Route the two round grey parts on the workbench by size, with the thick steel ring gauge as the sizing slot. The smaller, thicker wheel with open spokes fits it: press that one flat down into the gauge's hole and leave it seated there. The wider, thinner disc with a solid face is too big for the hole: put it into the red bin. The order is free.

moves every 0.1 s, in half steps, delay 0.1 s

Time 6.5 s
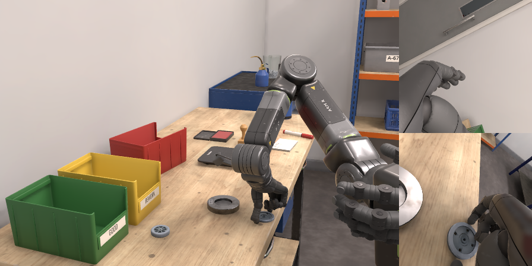C517 R540636500500600500559500580036t515511613i515581613m506543574r490540566l479539560e563551533 L549550366427487567568483571096t515512623i521394624m504394625r487393622l472396602e590612304

R503512500t501505496i501496496
Rt500501499i500499500
Rt500502501i500498502m500500499r500500499l500500499
R500500500t500504500i500495501m500500497r500500497l500500497
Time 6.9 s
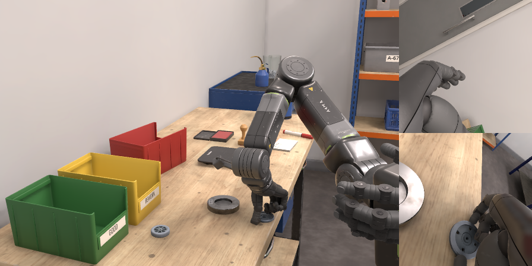C517 R540638500500600500560500580031t516515607i516579608m506543574r490540566l479539560e562551533 L549549365427487567568483571096t515512623i521394624m504394625r487393622l472396602e590612304

R500500500l501500497
R500500500t500505499i500495499m500500497r500500497l501501497
Rm500500497r500500497l501501497
hold
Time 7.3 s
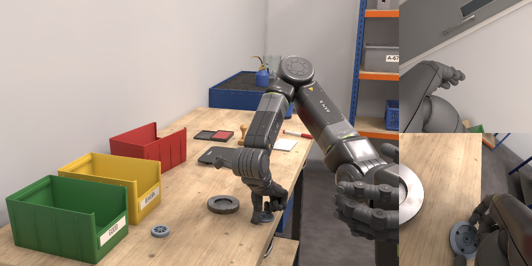C517 R540638500500600500560500580031t516516608i516579608m506544570r490540562l479540555e562551533 L549550366427487567568483571096t515512623i521394624m504394625r487393622l472396602e590612304

Rm500500497r500500497l500500498
hold
Rm500500497r499500497l500500498
R500498500
R500492500t500504500i500496500m500500497r500501498l500501499
R500484500t500503500m500501498
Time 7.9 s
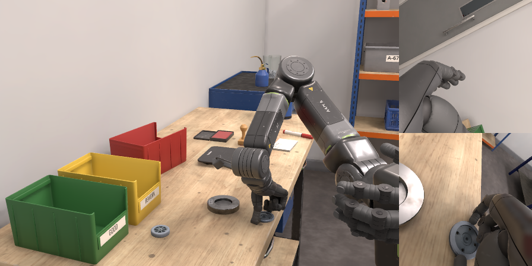C517 R540638500500600500560500580030t516516608i516579608m506544566r490540558l479540552e562551533 L549549366427487567568483571096t515512623i521394624m504394625r487393622l472396602e590612304

R501474499i500497500m500501500r500502500
R501466499501498501500l500500501
R500446500507492507500m500500502e531470486
R497430503514484511500r500500501e542460480
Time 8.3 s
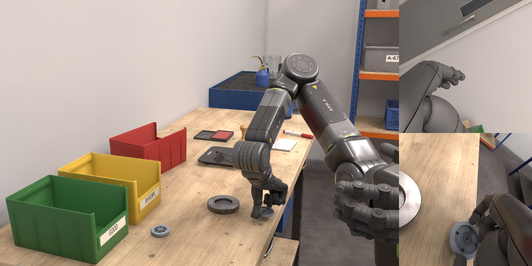C517 R540633500499600501559500581031t515516608i516579609m506545565r490542558l478541553e565550533 L548549366427487567568483571096t515512623i521394624m504394625r487393622l472396602e590612304

R485414513519478515500l501500501e552460481
R471410524521474518500t500502499m500500501e554472491
R455414540521474521500e551482499
R445420550523472522500r500500501l500500501
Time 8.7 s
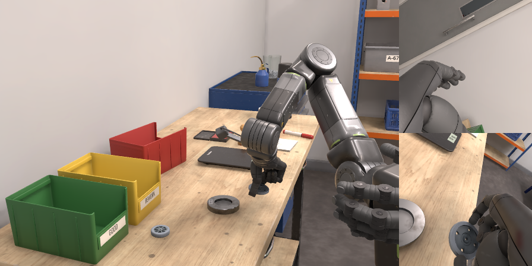C517 R535617504487599512546495589031t515516608i516579609m506544566r490542559l479541554e574543530 L549549365427487567568483571096t515512623i521394624m504394625r487393622l472396602e590612304

R438424554523472522500
R437424556524470521500t500502500
R434430559524472521500m500500501
R431438562524470518500
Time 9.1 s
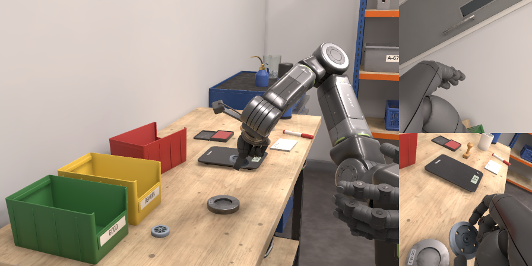C517 R523602515471593522529487595031t515516608i516579609m506544567r490542560l479541554e583543532 L548550366427487567569483571096t515512623i521394624m504394625r487393622l472396602e590612304

R424452566521470512500
R417462573520468505500
R410476577518468498500
R406488579520468494500
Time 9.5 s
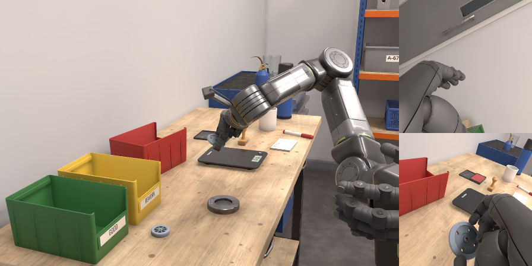C517 R508593529460588527511476596031t515515608i516579609m506544568r490542560l479541554e587546536 L549549366427487567569483571096t515512623i521394624m504394625r487393622l472396602e590612304

R405496580518470493500
R405500580518468490500
R405500580517468489500
R406500579515470490500
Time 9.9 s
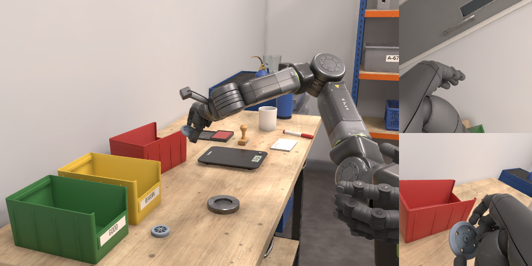C517 R489592545460587528489465593031t515515608i516579609m506544568r490542560l479541554e584550538 L548549366427487567568483571096t515512623i521394624m504394625r487393622l472396602e590612304

R405498580517470491500
R405498580517468491500
R406498579518468490500
R406496579517470491500
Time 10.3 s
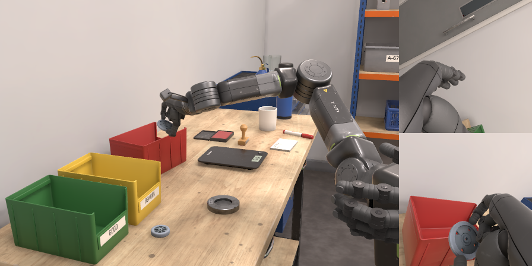C517 R471591561460587529468457584031t515515608i516579609m506544568r490542560l479541554e577555540 L548549366427487567568483571096t515512623i521394624m504394625r487393622l472396602e590612304

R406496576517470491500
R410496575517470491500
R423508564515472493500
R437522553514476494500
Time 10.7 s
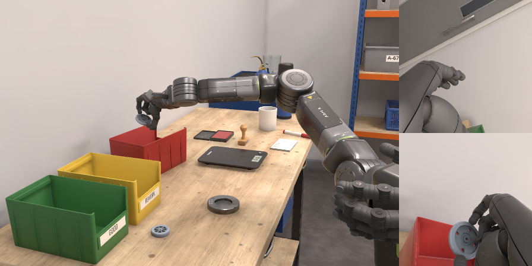C517 R453590576461587531449452571031t515515608i516579609m506544568r490542560l479541554e566561541 L548550366427487567568483571096t515512623i521394624m504394625r487393622l472396602e590612304

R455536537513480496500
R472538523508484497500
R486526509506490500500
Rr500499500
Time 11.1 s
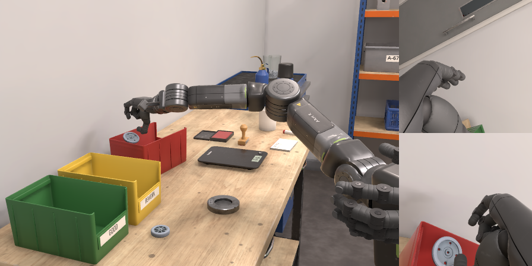C517 R445597583460586532439449561028t516517608i516576609m506544568r490542560l479541554e558567540 L548550366427487567568483571096t515512623i521394624m504394625r487393622l472396602e590612304

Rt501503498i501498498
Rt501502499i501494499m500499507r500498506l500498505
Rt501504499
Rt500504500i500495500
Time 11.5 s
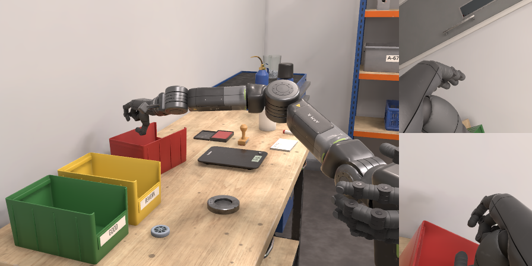C517 R444597583459585532439448560023t516520606i517572607m506543572r490540563l478539557e557568541 L548550366427487567568483571096t515512623i521394624m504394625r487393622l472396602e590612304

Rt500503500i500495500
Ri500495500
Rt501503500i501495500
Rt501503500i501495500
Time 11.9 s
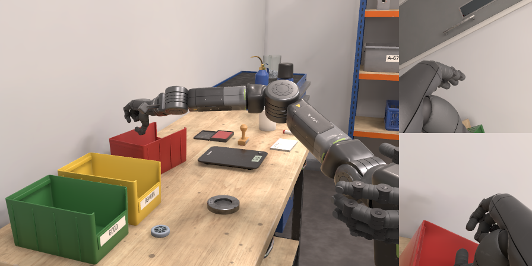C517 R444598583459585532439448560016t516523606i517566608m506543574r490540566l478539559e557568541 L548550366427487567568483571096t515512623i521394624m504394625r487393622l472396602e590612304

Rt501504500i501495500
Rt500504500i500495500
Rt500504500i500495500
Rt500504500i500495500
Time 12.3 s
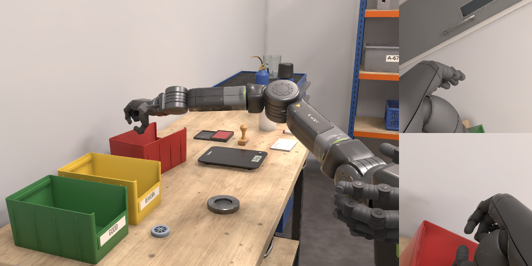C517 R444598583459585532439448560008t517528607i518560608m506543574r490540566l478539559e557568541 L548550366427487567568483571096t515512623i521394624m504394625r487393622l472396602e590612304

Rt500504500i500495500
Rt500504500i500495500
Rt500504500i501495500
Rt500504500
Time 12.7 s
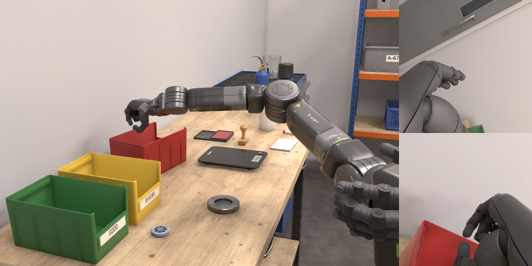C517 R444598583459585532439448560001t517533607i519554608m506543574r490540566l478539559e557568541 L548550366427487567568483571096t515512623i521394624m504394625r487393622l472396602e590612304

Rt500504500
R506490489499502501500t500497500i498510500
R512480470496504501500t500490500i498516499
R519468446493508504500t499485500i497519499
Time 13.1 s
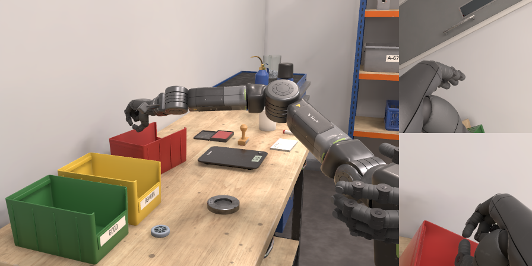C517 R444597582459585532440448561001t517534607i518558608m506543575r490540566l478539559e558568541 L548550366427487567568483571096t515512623i521394624m504394625r487393622l472396602e590612304

R526462422487512507500t499485501i498517499
R532466408485514507500t498484507i498516508
R534478399483514506500t497488508i498512510
R534490396483514506500
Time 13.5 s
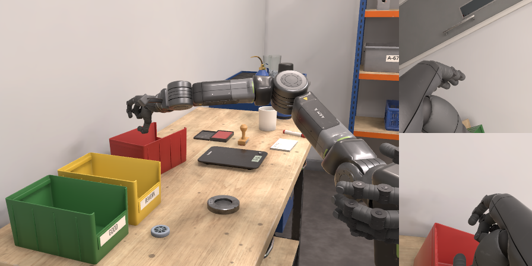C517 R449591566458586528447451569033t516515611i515581613m506543575r490540566l478539559e562562540 L548550366427487567568483571096t515512623i521394624m504394625r487393622l472396602e590612304

R533496395485514507500t498497503
R531496396485514507500t500498502e503480489
R531498402485514507500t501499501
R529498411484512504500
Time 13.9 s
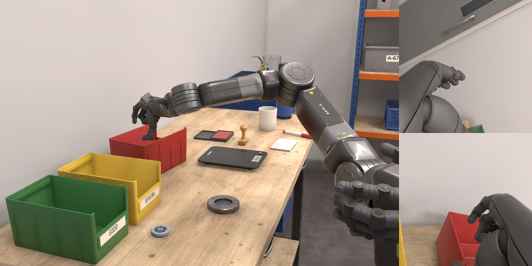C517 R455590547456586524457456579040t514509616i515585617m506543575r490540566l478539559e564556537 L548549366427487567568483571096t515512623i521394624m504394625r487393622l472396602e590612304

R525500423487510504500t501500500
R518498445492508503500
R511500469
hold
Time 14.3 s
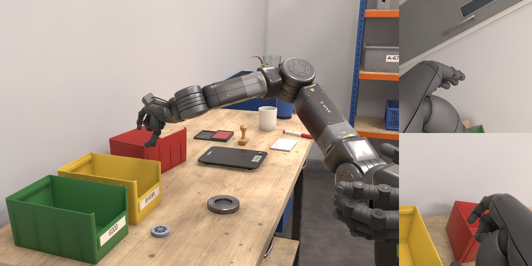C517 R459591533455587520464461585040t515509616i515585617m506543575r490540566l478539559e563553534 L548550366427487567568483571096t515512623i521394624m504394625r487393622l472396602e590612304

hold
R503496500
hold
Rt500498502i501502503m500500503
Rt502492506i503509507m499504520
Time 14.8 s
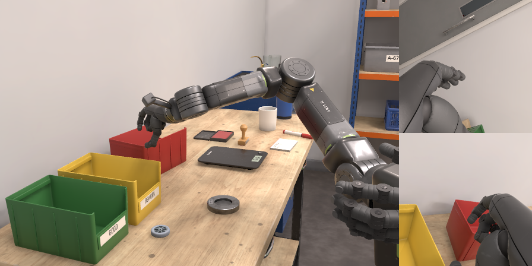C517 R459591533455587520463461585040t515509616i515585617m506543575r490540566l478539559e563552534 L548550366427487567568483571096t515512623i521394624m504394625r487393622l472396602e590612304

Rt502486507i505512507m499521540
Rt499484504i506516503m500553544
Rt499488501i506510501m501552527
Rt500493499i504505499m501538507
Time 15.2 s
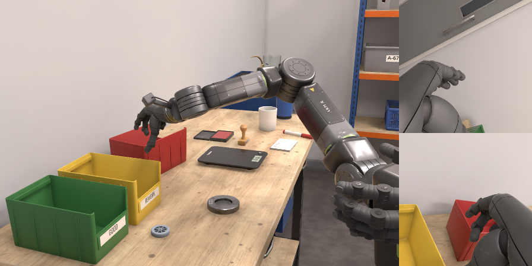C517 R459591533455587520463461585074t516494624i520601625m505567618r490540566l478539559e563552534 L548550366427487567568483571096t515512623i521394624m504394625r487393622l472396602e590612304

Rt500497500m501517500
hold
hold
R511498472494504497500t499503501i500493501m500497500
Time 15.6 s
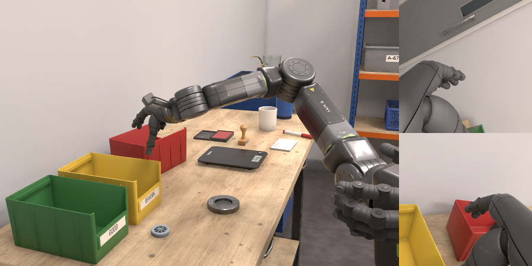C517 R459591533455587520463461585096t516487623i524605624m506606626r490540566l478539559e563552534 L548550366427487567568483571096t515512623i521394624m504394625r487393622l472396602e590612304

R521502442489506497500t499508501i500487501m500491499
R530504412486510497500t500513502i500485501m500489500
R534506399484512496500t500513500i500489500m500488500
R537506391483512495500t500511500i500495500m500489500
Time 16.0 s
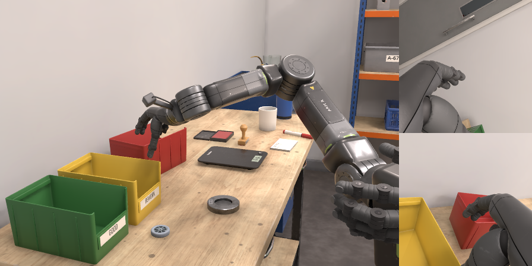C517 R462592524457589516466467588084t515496625i523592625m506598625r490540566l478539559e562550531 L548550366427487567568483571096t515512623i521394624m504394625r487393622l472396602e590612304

R538510389482512493500t500504500i500497500m500497500
R538514389483512492500t501519499i500489500m500490499r500501498l501501498e470476451
R534522394484512487500t500504500i500498500m500498500r500501500l501501500e456492457
R529540405486512480500t501515499i500495500m500491499r500500499l500501499e447502457
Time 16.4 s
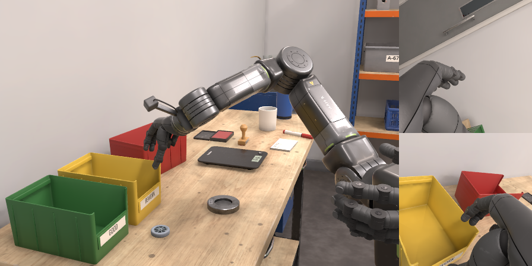C517 R470594502461592510473478594061t515509625i523584625m506587625r490540565l479539559e557543522 L548550366427487567568483571096t515512623i521394624m504394625r487393622l472396602e590612304

R520558419486514475500t500492500i500506500m500503500r500500501l500500501e443502453
R513574438488512469500e443508450
R507580456491512469500e439526462
R501580476493510470500e442542482
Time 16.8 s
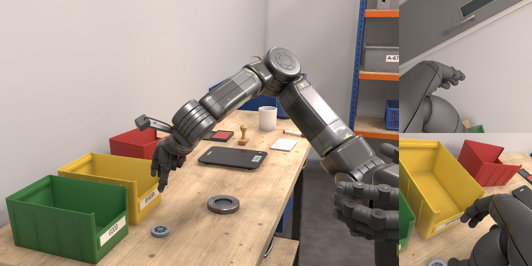C517 R475605485477597505479490597060t515511625i523585625m506585625r490540565l479539559e546544512 L548549366427487567568483571096t515512623i521394624m504394625r487393622l472396602e590612304

R498572490493508473500e450542491
R497558503494506477500
R499544507496506482500
R499524504497504489500
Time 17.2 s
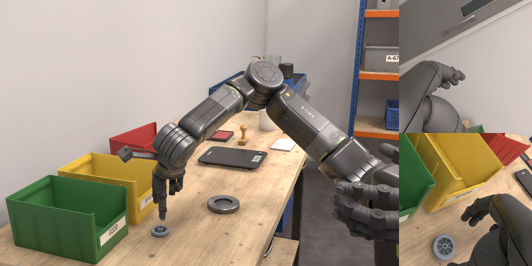C517 R475620482495600501484498599064t515507624i523587625m506587625r490541566l479539559e536551509 L548550366427487567568483571096t515512623i521394624m504394625r487393622l472396602e590612304

hold
hold
R503496500
hold
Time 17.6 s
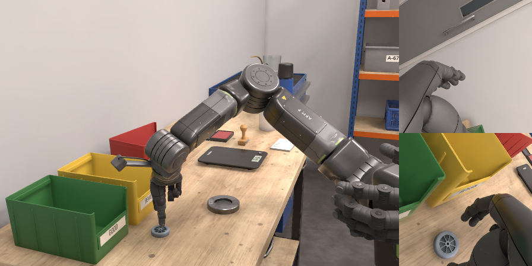C517 R475623483501600500486500599065t515507624i523587625m506587625r490541566l479539559e534552508 L548550366427487567568483571096t515512623i521394624m504394625r487393622l472396602e590612304

hold
R499516501
R497532503
R497540503
R499534501
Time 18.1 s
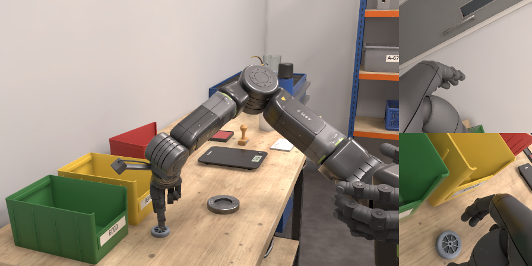C517 R474626483500600500486500599065t515507624i523587625m506587625r490541566l479539559e533554508 L548550366427487567568483571096t515512623i521394624m504394625r487393622l472396602e590612304

R501528499
R503522500
R503512500
hold
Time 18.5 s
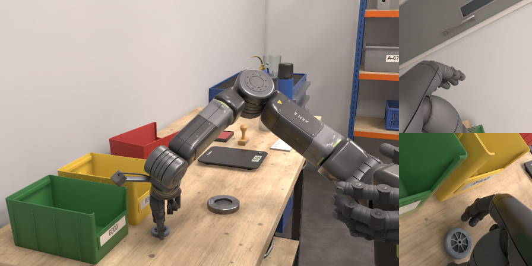C517 R474632483500600500486500599065t515507624i523587625m506587625r490541566l479539559e531556507 L548550366427487567568483571096t515512623i521394624m504394625r487393622l472396602e590612304

hold
hold
Rt500506500i500495500m500495500
hold
Rt500505500i500495500m500495500
